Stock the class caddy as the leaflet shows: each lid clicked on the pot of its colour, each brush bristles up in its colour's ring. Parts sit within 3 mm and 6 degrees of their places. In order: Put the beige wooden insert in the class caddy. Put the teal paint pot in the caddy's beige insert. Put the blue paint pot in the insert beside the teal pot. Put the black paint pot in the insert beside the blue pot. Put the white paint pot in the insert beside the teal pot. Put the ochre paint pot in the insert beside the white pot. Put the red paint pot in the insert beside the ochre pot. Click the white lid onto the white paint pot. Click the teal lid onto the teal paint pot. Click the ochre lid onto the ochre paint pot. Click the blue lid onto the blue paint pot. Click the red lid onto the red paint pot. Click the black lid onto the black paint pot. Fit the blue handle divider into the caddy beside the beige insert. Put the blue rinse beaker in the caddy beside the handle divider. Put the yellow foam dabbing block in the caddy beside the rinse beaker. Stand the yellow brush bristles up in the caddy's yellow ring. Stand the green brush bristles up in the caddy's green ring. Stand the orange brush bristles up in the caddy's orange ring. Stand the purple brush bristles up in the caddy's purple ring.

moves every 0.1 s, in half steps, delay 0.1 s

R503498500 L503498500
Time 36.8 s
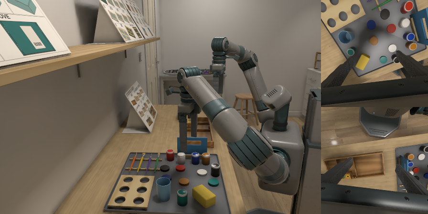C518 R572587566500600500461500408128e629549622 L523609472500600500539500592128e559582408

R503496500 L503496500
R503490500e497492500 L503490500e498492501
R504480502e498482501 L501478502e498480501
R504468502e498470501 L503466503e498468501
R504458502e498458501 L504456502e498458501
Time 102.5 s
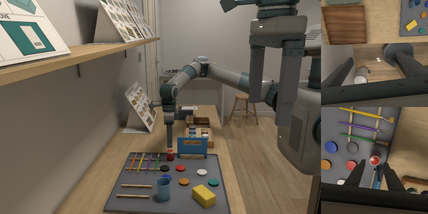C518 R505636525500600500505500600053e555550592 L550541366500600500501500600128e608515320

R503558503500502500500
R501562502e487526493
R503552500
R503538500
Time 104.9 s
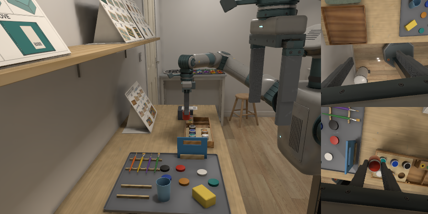C518 R531606560499600499509501600038e590547617 L550541366500600500501500600128e608515320

R610522640502504499500
R606538635
R596562623503504497500
R586586610503504497500
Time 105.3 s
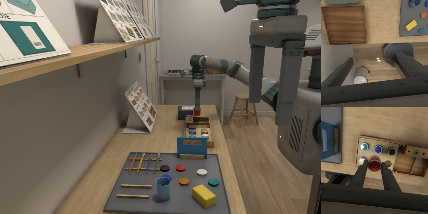C518 R548610583499600499511501599038e614563628 L550541366500600500501500600128e608515320

R569610586
R550624562502502499500
R532616536
R518594519
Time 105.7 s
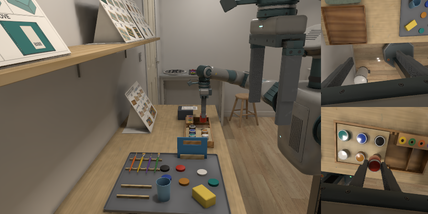C518 R559628597500600500513500599038e632580631 L550541367500600500501500600128e608515320

R509558505
R504528502
hold
hold
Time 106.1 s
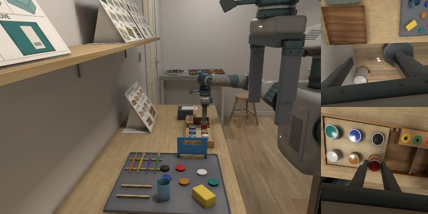C518 R560638598500600500512500599038e638584631 L550541367500600500501500600128e608515320

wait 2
R502500496
R503502495
R503510495
R503516497e502510499
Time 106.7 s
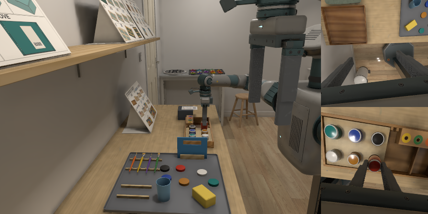C518 R560639598500600500513500599038e638584631 L550541367500600500501500600128e608515320

R503524497
R502528499
R502532499
R502528499
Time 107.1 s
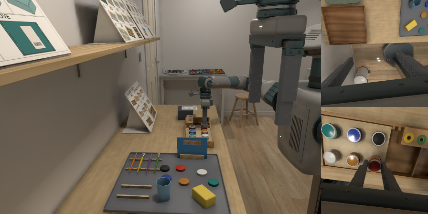C518 R560643598500600500513500599038e638585631 L550541367500600500501500600128e608515320

R502518499
hold
hold
hold
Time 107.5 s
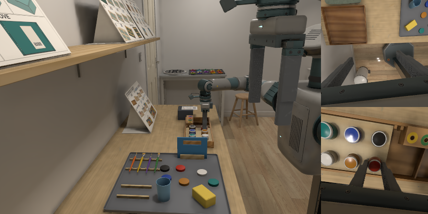C518 R560646598500600500513500599038e638585631 L550541366500600500501500600128e608515320

R502502499500500500510
R502502499500500500509
hold
hold
